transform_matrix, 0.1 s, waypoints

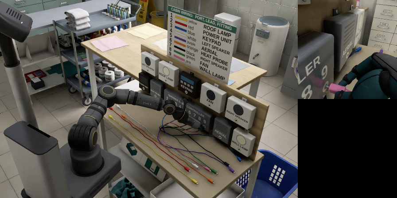R 581 -302 67, 61 -19 -77, -29 -96 0, 1, tips 13 30 104, 16 48 106, 6 38 53. Base. Camera -546 -762 1054, 68 48 -56, 57 -82 -1
matrix: 0.738 -0.287 0.611 0.581 -0.218 -0.958 -0.186 -0.302 0.639 0.004 -0.770 0.067; gripper: 0.001; thumb: 0.013 0.030 0.104; index: 0.016 0.048 0.106; middle: 0.006 0.038 0.053
base: 0.000 0.000 0.000

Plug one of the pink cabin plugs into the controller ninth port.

matrix: 0.723 -0.338 0.602 0.587 -0.255 -0.941 -0.222 -0.302 0.642 0.007 -0.767 0.068; gripper: 0.000; thumb: 0.018 0.059 0.090; index: 0.020 0.017 0.087
base: 0.000 -0.001 0.000
